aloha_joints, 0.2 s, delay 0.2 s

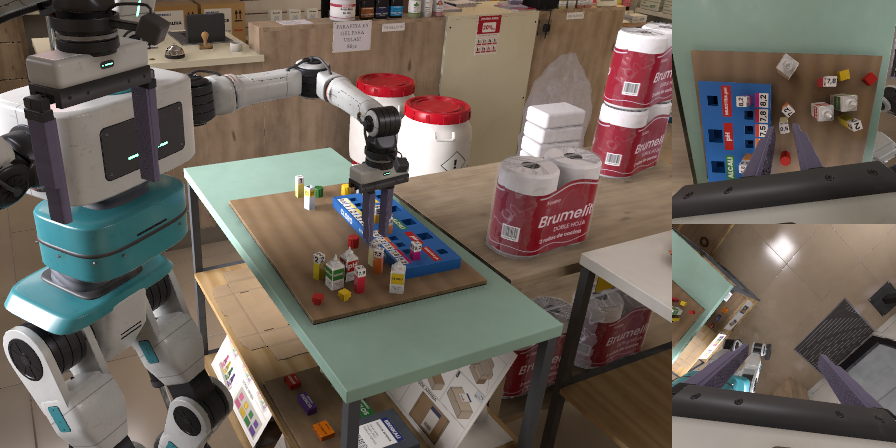R joints -19 142 43 74 -44 111 -159, 410 -332 457, 0 0 -100, 0 -100 0, 128. L joints 95 69 -98 103 -89 86 7, 441 373 95, 0 0 -100, -45 -89 0, 32. Torso joints 339. Base. Camera 986 -836 788, -42 79 -45, 87 49 3
[1.656, 1.202, -1.707, 1.792, -1.554, 1.506, 0.123, 0.25, -0.340, 2.483, 0.746, 1.285, -0.767, 1.929, -2.766, 1.00, 0.339, 0.000, 0.000, 0.000]

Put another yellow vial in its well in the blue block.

[1.638, 1.203, -1.711, 1.792, -1.563, 1.485, 0.127, 0.25, -0.340, 2.484, 0.746, 1.284, -0.767, 1.929, -2.766, 1.00, 0.339, 0.000, 0.000, 0.000]
